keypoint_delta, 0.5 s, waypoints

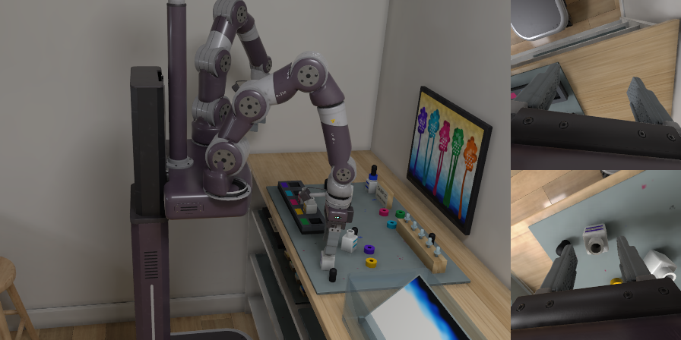R 238 811 1390, -7 100 0, 3 0 100, 56. L 39 693 2036, 0 100 -1, 29 1 96, 94. Base. Camera 898, 2 40 92, 100 -4 0

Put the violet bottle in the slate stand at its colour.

R500544500499500500500500500 L501500500499500500499500500 B500500500
